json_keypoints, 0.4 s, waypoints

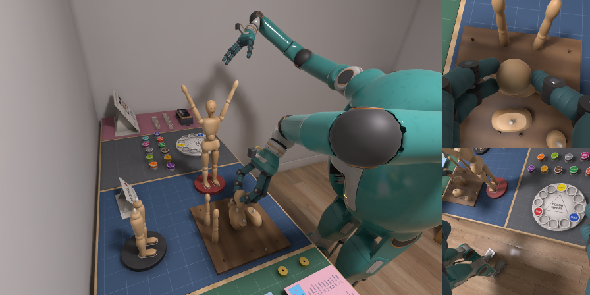R 443 -500 419, 43 61 -67, 61 -74 -28, 126, tips 0 -75 146, 12 74 147, -12 74 147. L 476 108 138, 57 28 -78, 42 -91 -2, 29, tips 0 22 146, 12 -24 147, -12 -24 147. Base. Camera 580 623 584, -6 -87 -49, -100 5 4
{"right": {"points": [390.8, -573.3, 498.6, 397.8, -446.2, 439.1, 487.4, -554.2, 398.3], "thumb": [0.0, -74.9, 145.6], "index": [11.5, 73.6, 146.7], "middle": [-11.5, 73.6, 146.7]}, "left": {"points": [408.4, 74.3, 230.9, 486.7, 85.2, 137.2, 465.9, 129.8, 138.0], "thumb": [0.0, 22.4, 145.7], "index": [11.5, -23.8, 146.7], "middle": [-11.5, -24.1, 146.9]}, "base": [0.0, 0.0, 0.000]}

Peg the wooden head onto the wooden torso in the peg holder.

{"right": {"points": [390.7, -573.4, 498.6, 397.6, -446.3, 439.2, 487.2, -554.2, 398.4]}, "left": {"points": [410.7, 74.9, 217.2, 487.4, 91.1, 124.7, 473.4, 122.4, 124.9], "thumb": [0.0, 18.8, 144.6], "index": [11.5, -21.5, 146.1], "middle": [-11.5, -21.2, 146.2]}, "base": [-0.1, 0.4, 0.000]}
